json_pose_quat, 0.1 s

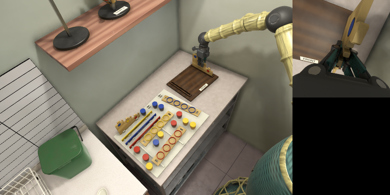R 808 -574 95, 1 1 -100, -14 -99 -1, 8. Base. Camera 274 438 1123, 51 -38 -77, -74 -65 -16
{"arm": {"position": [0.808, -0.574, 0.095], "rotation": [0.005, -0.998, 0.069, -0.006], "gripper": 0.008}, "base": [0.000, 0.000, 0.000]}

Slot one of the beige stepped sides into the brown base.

{"arm": {"position": [0.807, -0.576, 0.081], "rotation": [0.007, -0.998, 0.069, 0.004], "gripper": 0.006}}
